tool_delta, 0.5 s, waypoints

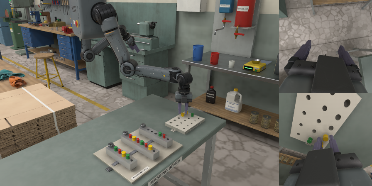R 249 658 1251, 0 100 0, -100 0 9, 28. L -45 441 2000, 51 82 25, 44 0 -90, 94. Base. Camera 1526, -1 39 92, 100 2 0

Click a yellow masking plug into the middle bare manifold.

R501500516500500500472 L500500500 B500500500
